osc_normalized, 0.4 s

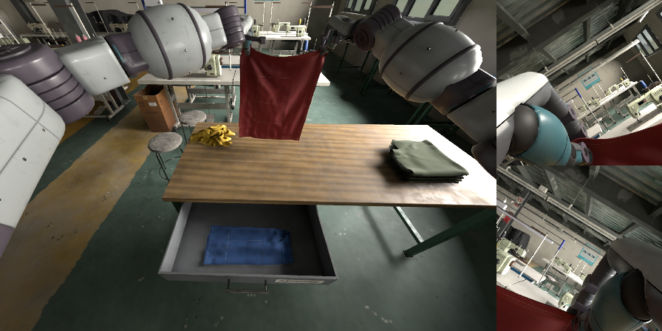R 1027 -311 1324, 66 11 -74, 74 10 67, 0, tips 17 50 153, 29 59 154, 4 61 155. L 1025 7 1326, 67 -8 -74, -73 9 -68, 0, tips 24 -49 154, 31 -65 155, 10 -60 154. Base. Head 0 45. Camera 184 0 1471, 71 0 -71, 0 -100 0

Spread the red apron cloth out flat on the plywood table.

[0.353, 0.005, -0.035, 0.003, -0.069, -0.006, 1.00, 0.000, 0.000, 0.000, 0.000, 0.000, 0.000, 0.000, 0.000, 0.000, 0.353, -0.001, -0.031, -0.010, -0.067, -0.001, 1.00, 0.000, 0.000, 0.000, 0.000, 0.000, 0.000, 0.000, 0.000, 0.000, 0.000, 0.000, 0.000, 0.000, 0.000]
